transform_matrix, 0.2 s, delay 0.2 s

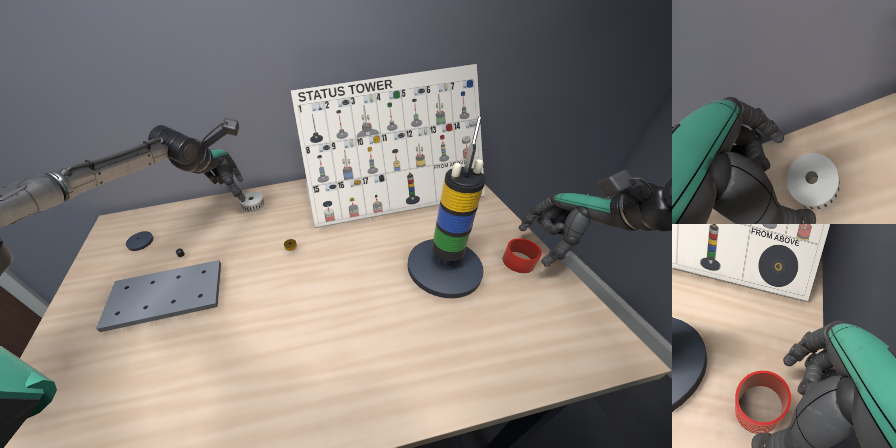R 671 -102 817, -17 36 -91, 90 43 0, 49, tips 15 3 125, 15 90 126, 6 43 74, -10 40 66, -22 39 59. L 629 544 824, 20 -23 -95, -77 -64 -1, 48, tips 15 -3 124, 15 -90 126, 6 -44 74, -10 -40 66, -22 -39 59. Base. Head 25 33. Camera 158 37 1255, 66 35 -67, 41 -91 -7
right matrix: -0.394 0.902 -0.175 0.671 0.825 0.431 0.365 -0.102 0.404 -0.001 -0.915 0.817; gripper: 0.049; thumb: 0.015 0.003 0.125; index: 0.015 0.090 0.126; middle: 0.006 0.043 0.074; ring: -0.010 0.040 0.066; little: -0.022 0.039 0.059
left matrix: 0.611 -0.765 0.202 0.629 -0.731 -0.644 -0.226 0.544 0.303 -0.009 -0.953 0.824; gripper: 0.048; thumb: 0.015 -0.003 0.124; index: 0.015 -0.090 0.126; middle: 0.006 -0.044 0.074; ring: -0.010 -0.040 0.066; little: -0.022 -0.039 0.059
base: 0.000 0.000 0.000
head: 0.430 0.572

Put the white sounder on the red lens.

right matrix: -0.395 0.902 -0.175 0.666 0.825 0.432 0.365 -0.092 0.405 0.000 -0.914 0.791; gripper: 0.044; thumb: 0.015 0.007 0.125; index: 0.015 0.086 0.126; middle: 0.006 0.044 0.074; little: -0.021 0.039 0.059
left middle: 0.006 -0.044 0.073; little: -0.021 -0.039 0.059
